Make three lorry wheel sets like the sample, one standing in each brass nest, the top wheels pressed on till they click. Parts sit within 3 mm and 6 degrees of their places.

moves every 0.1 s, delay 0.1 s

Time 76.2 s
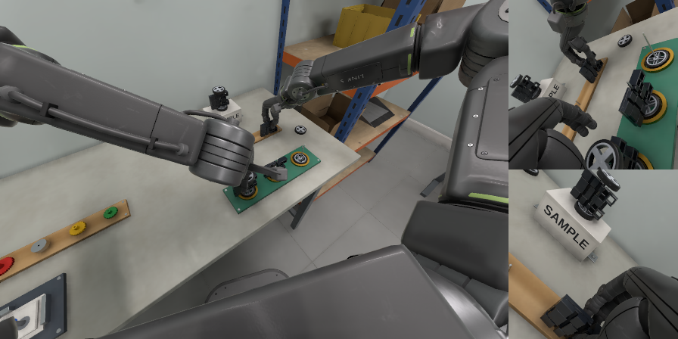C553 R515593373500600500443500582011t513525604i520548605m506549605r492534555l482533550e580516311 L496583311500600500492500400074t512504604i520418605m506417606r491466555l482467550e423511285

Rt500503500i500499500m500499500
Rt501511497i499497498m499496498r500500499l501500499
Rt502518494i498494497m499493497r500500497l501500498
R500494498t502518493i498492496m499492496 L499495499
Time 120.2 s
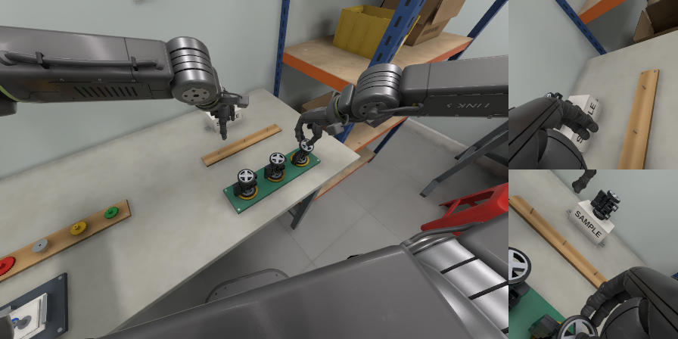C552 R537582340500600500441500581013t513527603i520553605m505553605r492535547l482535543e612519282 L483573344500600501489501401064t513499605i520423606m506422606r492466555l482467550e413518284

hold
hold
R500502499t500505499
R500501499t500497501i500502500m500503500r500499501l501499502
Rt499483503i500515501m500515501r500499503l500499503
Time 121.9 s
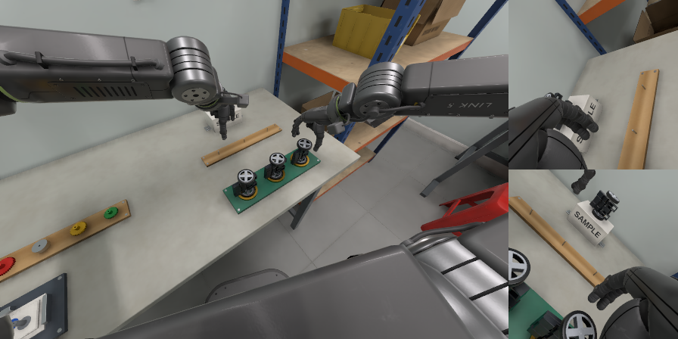C552 R537581340499600500441499581062t513502605i520576606m506576605r492534555l482533550e613519282 L483573344500600501489501401064t513499605i520423606m506422606r492466555l482467550e413518284

hold
hold
hold
hold
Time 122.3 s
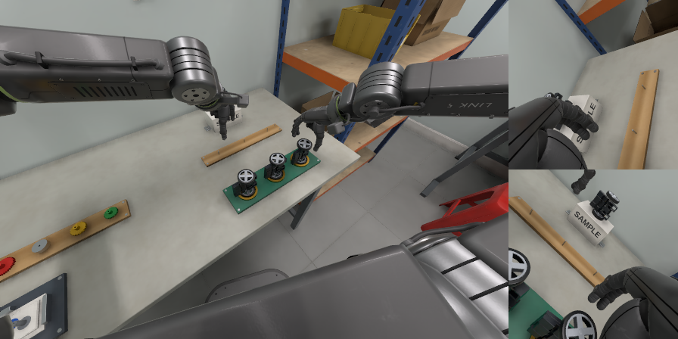C552 R537582340499600500441499581062t513502605i520576606m506576605r492534555l482533550e612519282 L483573344500600501489501401064t513499605i520423606m506422606r492466555l482467550e413518284

hold
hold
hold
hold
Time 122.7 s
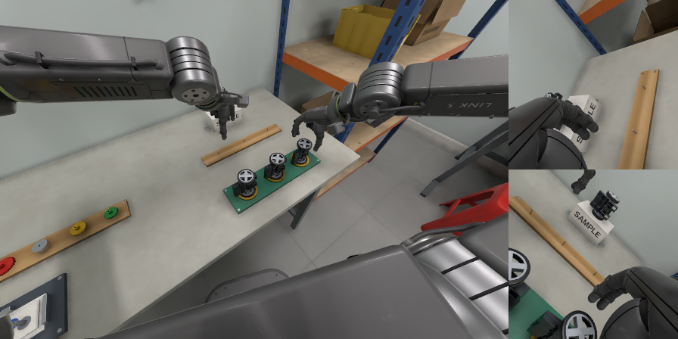C552 R537582340499600500441499581062t513502605i520576606m506576605r492534555l482533550e612519282 L483573344500600501489501401064t513499605i520423606m506422606r492466555l482467550e413518284

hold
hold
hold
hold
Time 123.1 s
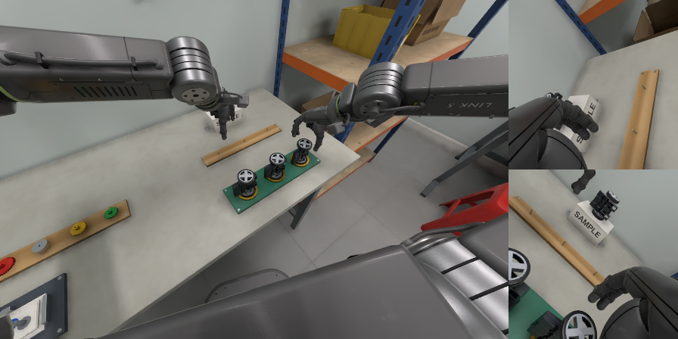C552 R537582340499600500441499581062t513502605i520576606m506576605r492534555l482533550e612519282 L483573344500600501489501401064t513499605i520423606m506422606r492466555l482467550e413518284

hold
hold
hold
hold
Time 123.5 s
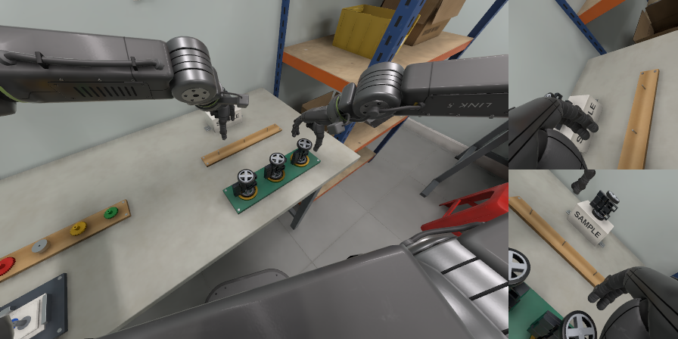C552 R537582340499600500441499581062t513502605i520576606m506576605r492534555l482533550e612519282 L483573344500600501489501401064t513499605i520423606m506422606r492466555l482467550e413518284

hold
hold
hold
R499505499t500503500i500498500m500496500
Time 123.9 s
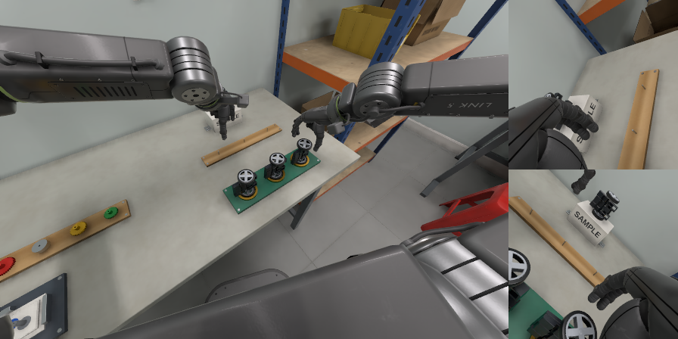C552 R537582340499600500441499581062t513502605i520576606m506576605r492534555l482533550e612519282 L483573344500600501489501401064t513499605i520423606m506422606r492466555l482467550e413518284

R499509498t500504500i500496500m500495500
R499510498m500495500
R500507499t500504500i500496500m500495500
Rt500504500i500496500m500495500
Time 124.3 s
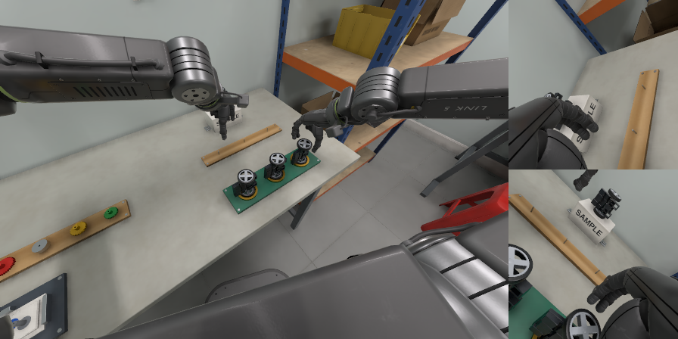C553 R537584340499600500441499581054t513505605i520573606m506571605r492534555l482533550e612519282 L483573344500600501489501401064t513499605i520423606m506422606r492466555l482467550e413518284

Ri500496500m500495500
Rt500504500i500496500m500495500
Rt500504500i500496500m500495500
Rt500504500i500495500m500495500
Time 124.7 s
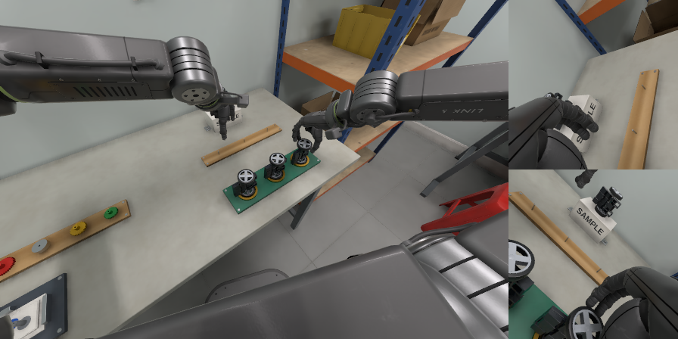C552 R537585340499600500441499581044t513510605i520568606m506565605r492534555l482533550e612519283 L483573344500600501489501401064t513499605i520423606m506422606r492466555l482467550e413518284

R499499499500501500500t500504500i500495500m500495500
R499497498500503500500t500499500i500494500m500501500
R499496498500505500500i500494500m500501500
R499495499500506500500t500504499i500499499m500497499
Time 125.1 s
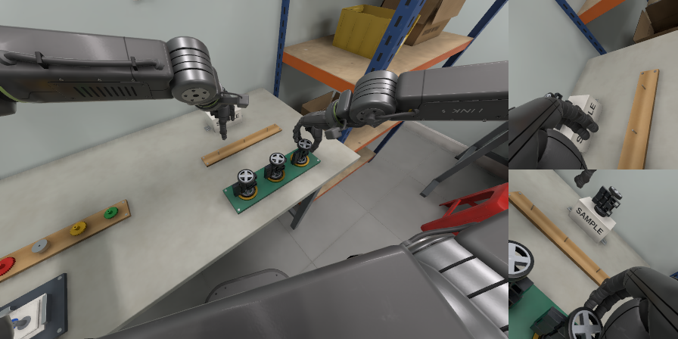C553 R537584340499600500442499582040t513510605i520562606m506563605r492534555l482533550e612519282 L483573344500600501489501401064t513499605i520423606m506422606r492466555l482467550e413518284

R500495499500506500500t500510499i500498499m500495499r500500499l500500499
R500496499r500500497l500500498
hold
Ri499496499m500495499l501500498
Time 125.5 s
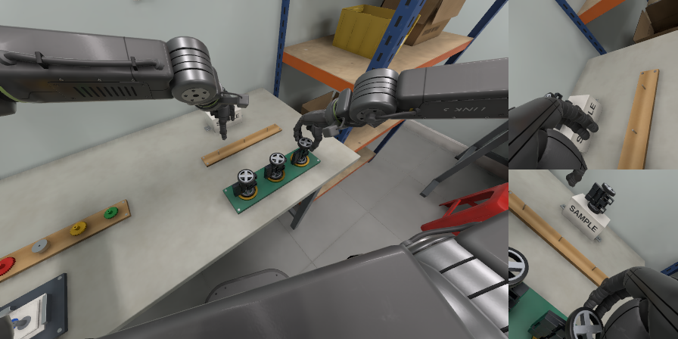C552 R537583340499600500447499585038t513512604i520562605m506562605r492534553l482533548e612518282 L483573344500600501489501401064t513499605i520423606m506422606r492466555l482467550e413518284

Rt501508499r500500498l501501498
Rr500500498
hold
R499498499t501509499i500497500r500500498l500500498
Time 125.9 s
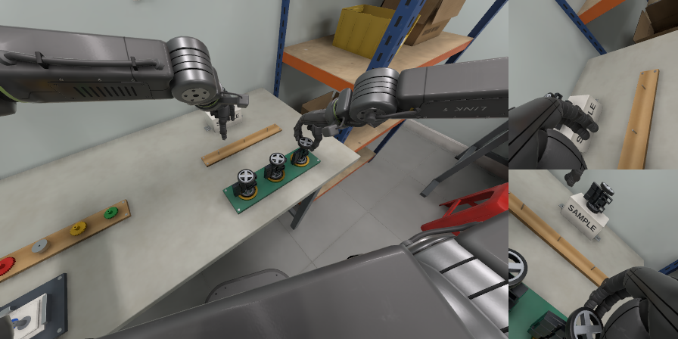C552 R537583340499600500447500585038t513512604i520562605m506562605r492534551l483534546e612518282 L483573344500600501489501401064t513499605i520423606m506422606r492466555l482467550e413518284

R499496499
R499492499
R500489499r499501499l500501498
R500487499
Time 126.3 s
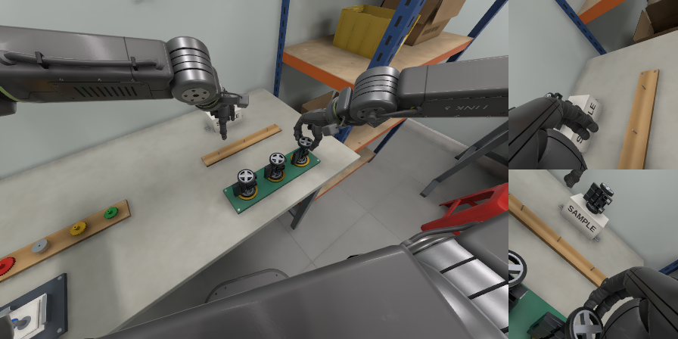C553 R537582340499600500447500585038t513512604i520562605m506562605r492534549l482534545e612517282 L483573344500600501489501401064t513499605i520423606m506422606r492466555l482467550e413518284

R500488498
R500490499
Rt500509499r500501499
R499496499
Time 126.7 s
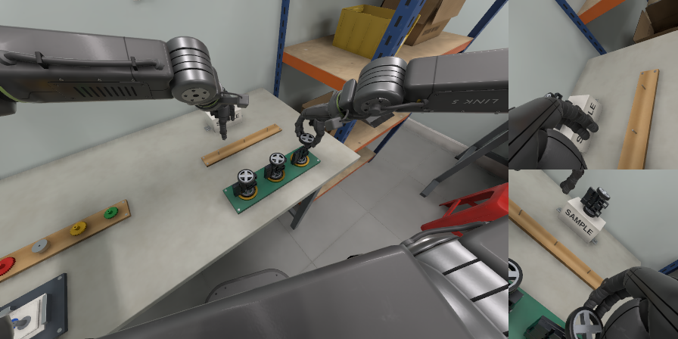C552 R537579340499600500447500585038t513512604i520562605m506562605r491534548l482535543e612517281 L483573344500600501489501401064t513499605i520423606m506422606r492466555l482467550e413518284

hold
hold
hold
R500507498
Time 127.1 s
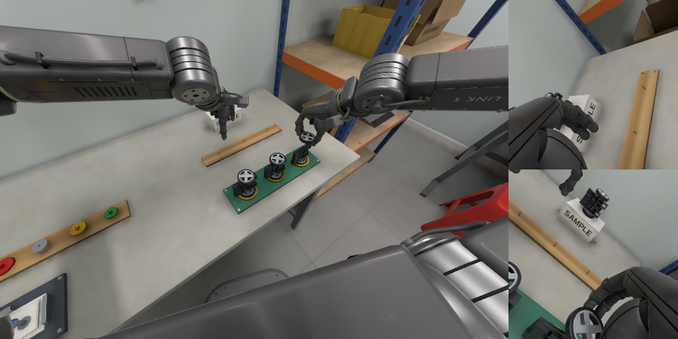C552 R537578340499600500447500585038t513512604i520562605m506562605r492535548l482535543e612516281 L483573344500600501489501401064t513499605i520423606m506422606r492466555l482467550e413518284

R500515499
R500517499
R500513499
R499508499
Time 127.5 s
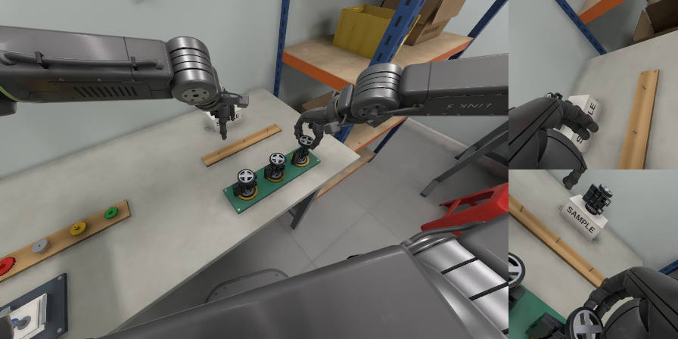C553 R537583340499600500447500585038t513512604i520562605m506562605r492535548l482535543e612518282 L483573344500600501489501401064t513499605i520423606m506422606r492466555l482467550e413518284

R499505498
R499503498
hold
hold
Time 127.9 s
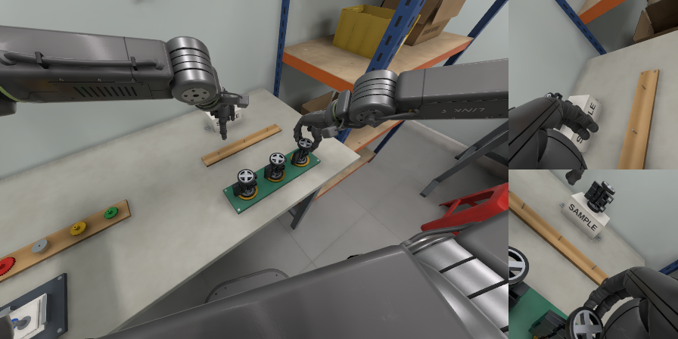C552 R537584339499600500447500585038t513512604i520562605m506562605r492535548l482535543e612518283 L483573344500600501489501401064t513499605i520423606m506422606r492466555l482467550e413518284

R500500499
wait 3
Rt500506500m500496499
R499499499500499500500t500502500i500499500m500499500
Rt500499500i500501500m500501500
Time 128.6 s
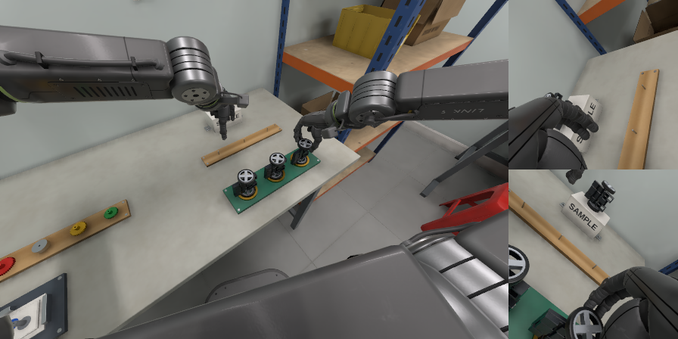C552 R537584340499600500447500585038t513511605i520562605m506562605r492535548l482535543e612518283 L483573344500600501489501401064t513499605i520423606m506422606r492466555l482467550e413518284

R499497499t500499500i500502500m500502500
R500493499t500498500i500502500m500502500
R499487499501501500500t500498500i500503500m500502500
R497484502t500495500i500507500m500507500r500500501l500500501
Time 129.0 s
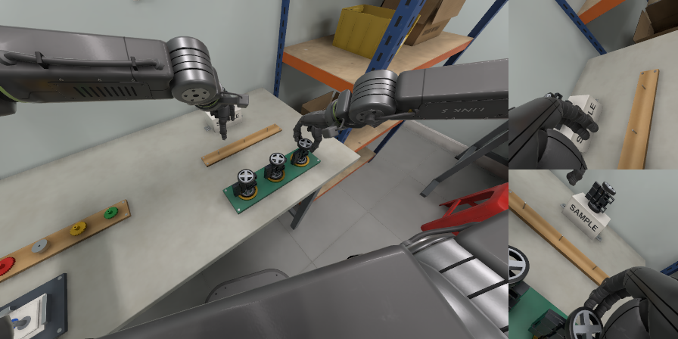C553 R537583340499600500447500585042t513509605i520564605m506564605r492535548l482535543e612518282 L483573344500600501489501401064t513499605i520423606m506422606r492466555l482467550e413518284

R494483506t500494500i500509500m500509500r500500503l500499503
R490487514t500497500r500499503
R487493519500500499500r500499506l500499504
R488499518r500499504l500499503
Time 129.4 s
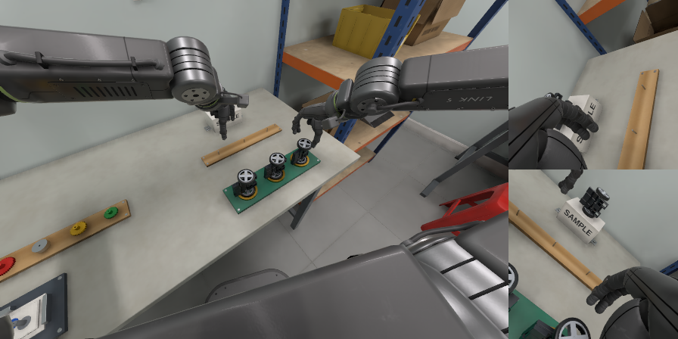C552 R535579342499600501447499585056t513505605i520573605m506573605r492534551l482534546e608513284 L483573344500600501489501401064t513499605i520423606m506422606r492466555l482467550e413518284

R490503512t499500500r500500504l500499503
R494504506l501499502
Rr500500501l501500501
hold
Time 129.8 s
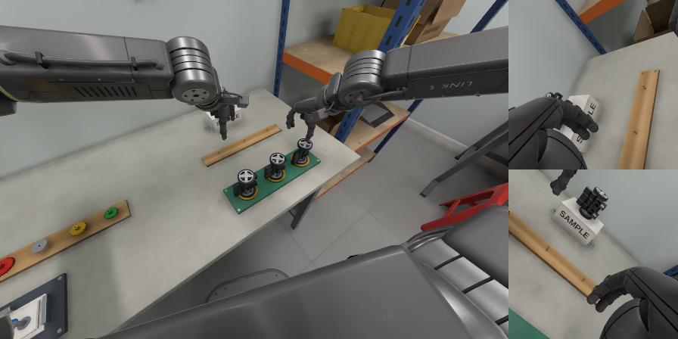C553 R533580347500600500447500585056t512505605i520573605m506573605r492534555l482533549e605511287 L483573344500600501489501401064t513499605i520423606m506422606r492466555l482467550e413518284

hold
hold
R499503499l500500501
R500506499
R500509499
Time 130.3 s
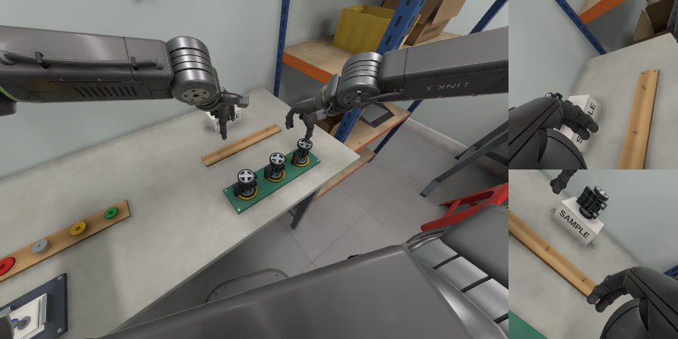C552 R532581347500600500447500585056t512505605i520573605m506573605r492534555l482533550e604512288 L483573344500600501489501401064t513499605i520423606m506422606r492466555l482467550e413518284

R500510499
R499510498
R500511498
R501513499t501502500
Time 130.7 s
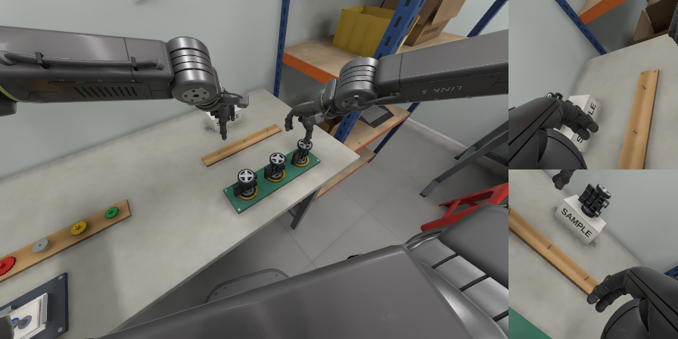C552 R532582347500600500447500585057t511504604i520573605m506573605r492534555l482533550e604512290 L483573344500600501489501401064t513499605i520423606m506422606r492466555l482467550e413518285

R502515500
R502516500t503503501
R501500500500500500500t504504501
R501500501t505504501
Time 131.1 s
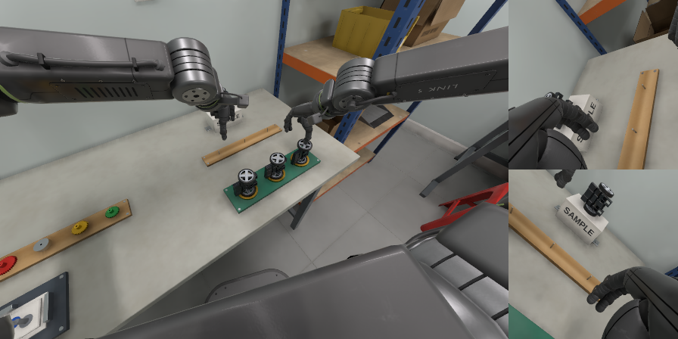C552 R532583347502600498447503585057t509504604i520573605m506573605r492534555l482533550e603511291 L483573344500600501489501401064t513499605i520423606m506422606r492466555l482467550e414518285

Rt506504501
Rt506504501
hold
hold
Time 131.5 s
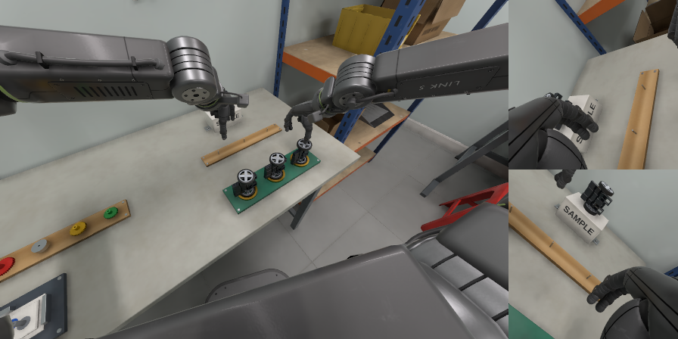C552 R532582347501600498447502585056t512504604i520573605m506573605r492534555l482533550e602510289 L483573344500600501489501401064t513499605i520423606m506422606r492466555l482467550e413518284

R500500499t504504501
R500499499
R501499499
R500498499t503504500
hold
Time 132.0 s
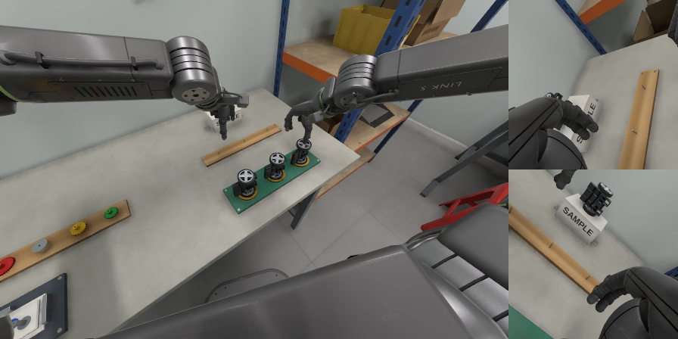C552 R532582347501600499447502585054t515506605i520573605m506573605r492534555l482533550e603511289 L483573344500600501489501401064t513499605i520423606m506422606r492466555l482467550e413518284

R500496499501500501500
R501492499502501501500t499499500
R504490495t497497500
R506490490
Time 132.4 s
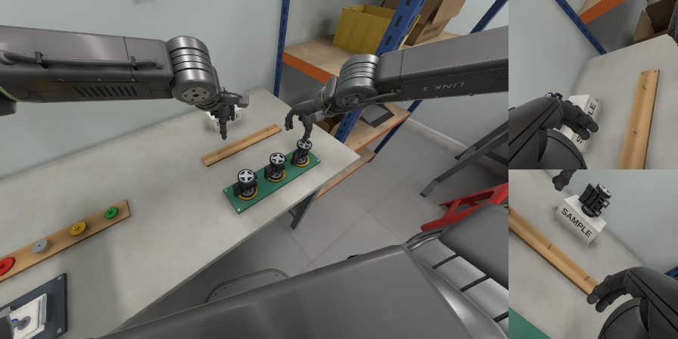C553 R532580347500600500447500585053t515508605i520573605m506573605r492534555l482533550e604511287 L483573344500600501489501401064t513499605i520423606m506422606r492466555l482467550e413518284

R509493485501500501500
R511497480
R510502481
R507507485
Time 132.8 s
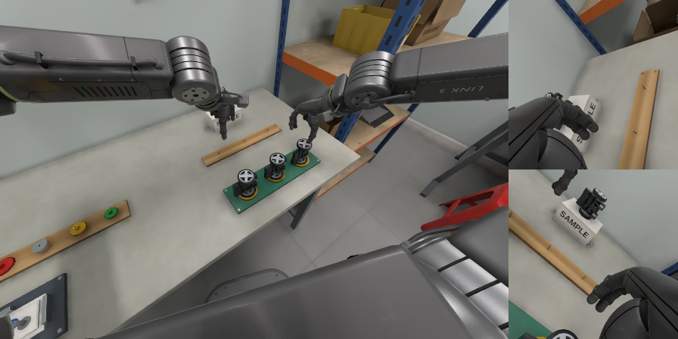C552 R536579343499600501448499585055t513506605i520573605m506573605r492534555l482533550e610514282 L483573344500600501489501401064t513499605i520423606m506422606r492466555l482467550e413518284

R504508491
hold
L499500499
hold
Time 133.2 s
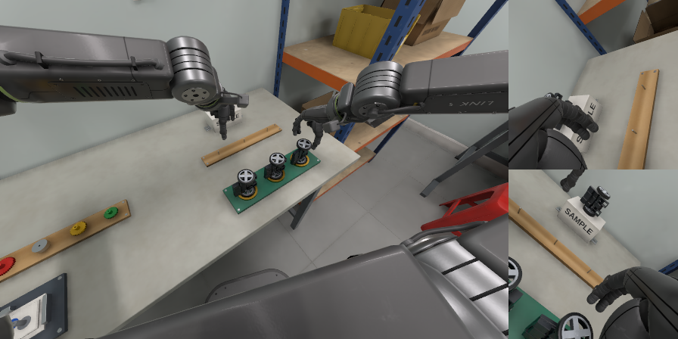C553 R537581340499600501448499585055t513506605i520573605m506573605r492534555l482533550e611516281 L483573344500600501489501401064t513499605i520423606m506422606r492466555l482467550e413518284

hold
R499506498t499501500i500496500m499496500
R499512498t499502500i500495500m499495500
R499512498i500495500m500495500
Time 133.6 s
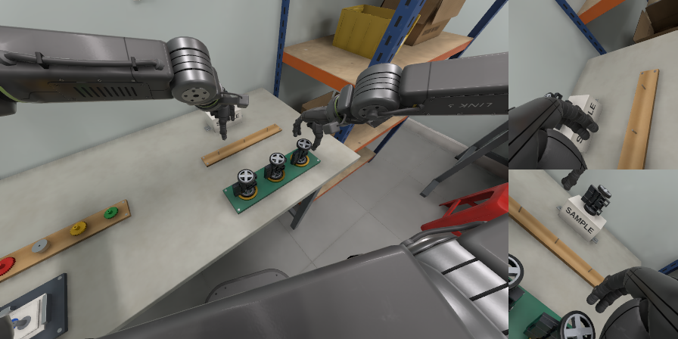C552 R537583340499600501448499585051t512507605i520570605m505570606r492534555l482533550e611517282 L483573344500600501489501401064t513499605i520423606m506422606r492466555l482467550e413518284

R499508498i500495500m500495500
Rt500502500i500495500m500495500
Ri500495500m500495500
Rt500497500i500495500m500494500
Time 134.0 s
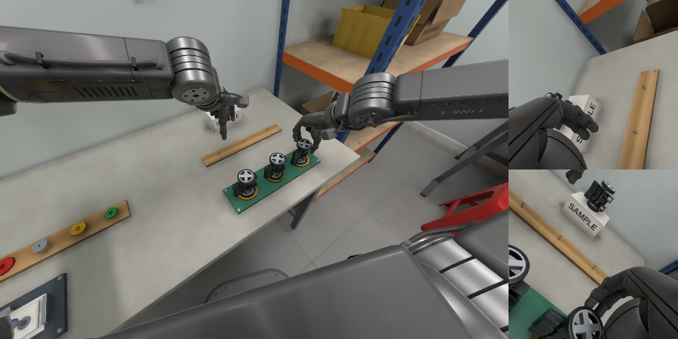C552 R537585340499600501448499585043t512509605i520564605m505564606r492534555l482533550e611517283 L483573344500600501489501401064t513499605i520423606m506422606r492466555l482467550e413518284

R499499499i500495500m500494500
R499498499500502500500i500494500m500494500
R499496499500504500500t500498500i500494500m500494500
R500495499500506500500t500497500i500494500m500494500
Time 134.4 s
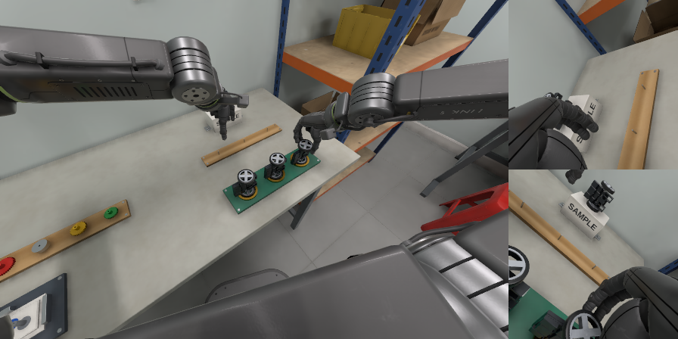C553 R537584340499600501449499586040t512505605i520558606m505557606r492534555l482533550e611517283 L483573344500600501489501401064t513499605i520423606m506422606r492466555l482467550e413518284

R500495499500507500500i499494500m500500499
Rt501498499i499499499m500499499
Rt501506500i499499499m500497499l500500499
Rt501511500i500497499m500494499r500500497l500500498
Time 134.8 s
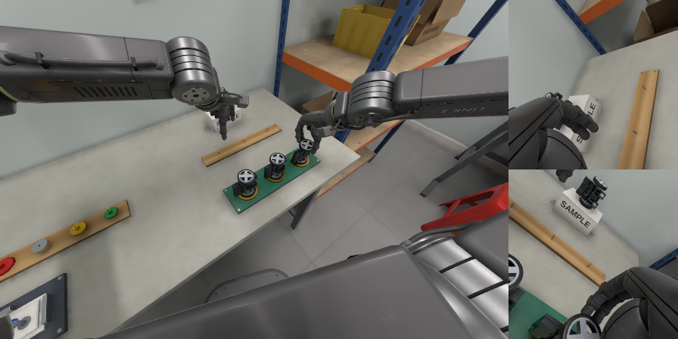C552 R537583340499600501454499589040t513502605i520555605m505555605r492534555l482533550e610516283 L483573344500600501489501401064t513499605i520423606m506422606r492466555l482467550e413518284

Rt500513500i500495499m500494498l501500498
Rl501500498
Rt500513500i499493499m500492498r500500498l501500498
Rr500500498
R499499500498500499500r500500498l500500498
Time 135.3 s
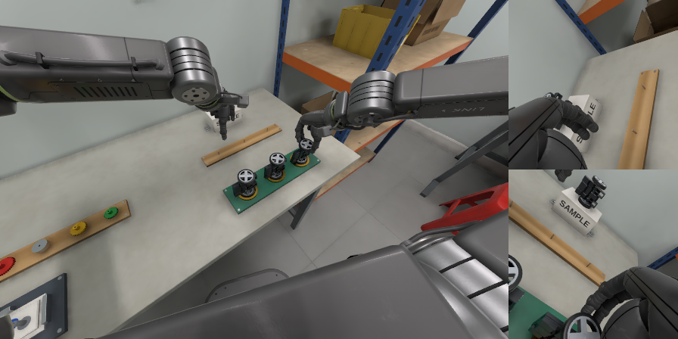C553 R537583340499600501454499589037t513504605i520554606m506554606r492534552l483533547e610516283 L483573344500600501489501401064t513499605i520423606m506422606r492466555l482467550e413518284

R498499502496500498500m499492497r500500498l500500498
R497499503494500497500
R497499504493500497500i499494498r500500498l500500498
R497499504494500497500
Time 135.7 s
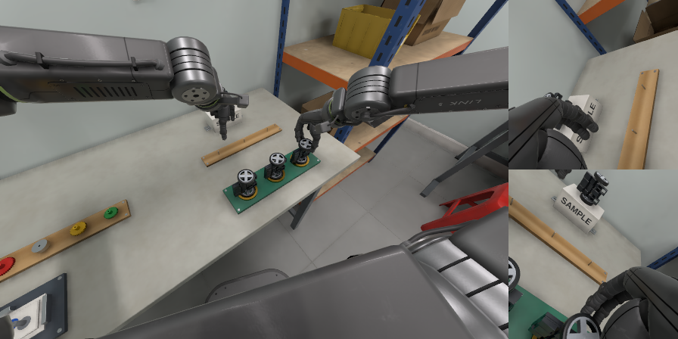C553 R536583341501600496454505589037t513504605i520554606m505554606r492534550l482533545e607513285 L483573344500600501489501401064t513499605i520423606m506422606r492466555l482467550e413518284

R497499503495500498500
hold
R499499500498500499500t499513500r500501499l500501499
hold
